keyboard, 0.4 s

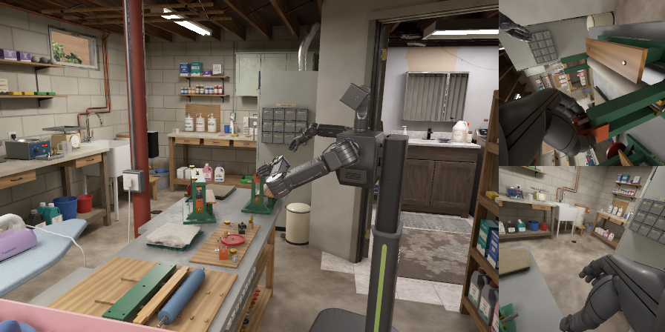R 291 356 2286, -46 88 -10, -34 -7 94, 64, tips 13 1 104, 18 77 106, 3 78 106, -10 78 102, -23 77 91. L 63 454 1902, -82 52 23, -26 0 -96, 23, tips 13 -21 104, 18 -58 105, 3 -56 105, -11 -55 102, -23 -54 92. Base. Camera 667, 0 20 98, 100 -2 0

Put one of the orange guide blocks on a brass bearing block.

R> x1 L> f41 s1 i1 j3 x15
